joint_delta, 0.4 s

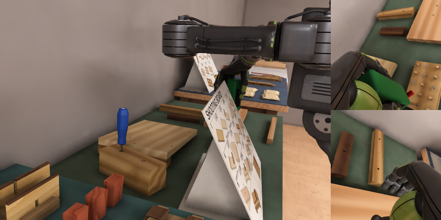R joints 74 88 -87 121 51 -56 58, 428 -405 144, 0 -1 -100, 98 -21 0, 47, tips 15 15 125, 21 78 125, 4 78 125, -12 79 122, -27 80 109. L joints 87 6 -89 129 52 -92 91, 293 -96 206, -2 -2 -100, -86 52 1, 35, tips 17 -19 124, 21 -69 126, 4 -69 126, -13 -67 121, -28 -65 110. Torso joints 447. Base. Camera 23 909 408, 46 -85 -26, -87 -49 7

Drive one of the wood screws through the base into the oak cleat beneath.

R500500500501500500500501t500499500i500500500m500500500r500500500l500500500 L507499512501515493498485t504449477i499529489m500516494r502507498 B500500500
